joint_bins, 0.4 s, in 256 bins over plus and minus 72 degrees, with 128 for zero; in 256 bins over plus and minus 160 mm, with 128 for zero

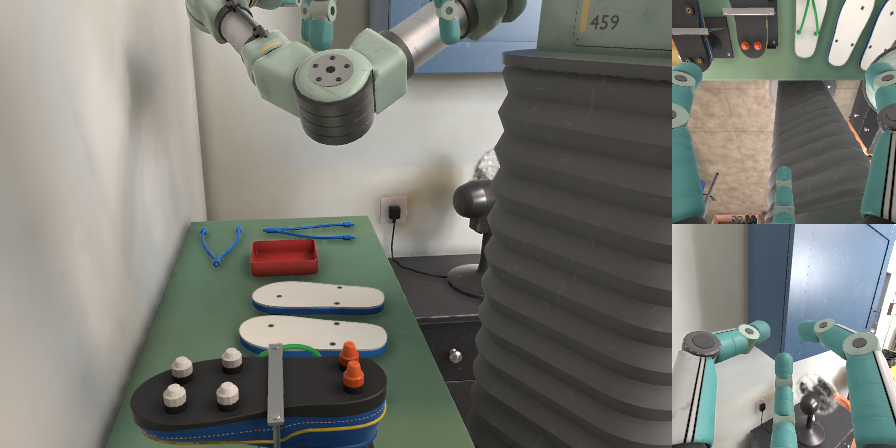R joints 60 -3 65 104 1 76 -19, 197 -569 1333, -89 -38 26, -46 79 -42, 29, tips 0 -23 147, 19 11 147, -19 11 147. L joints 111 1 -90 85 -107 112 -43, 446 -81 1242, 0 0 -100, 0 -100 0, 142, tips 0 82 147, 71 -41 147, -71 -41 147. Torso joints 508. Base. Camera 774 336 1257, -55 -76 -36, -81 59 0

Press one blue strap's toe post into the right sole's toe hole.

99 132 122 125 131 91 168 52 128 128 128 128 128 128 128 128 128 128 128 128 128 128 128 128 255 128 128 128 128 128 128 128 128 128 127 128 128 128
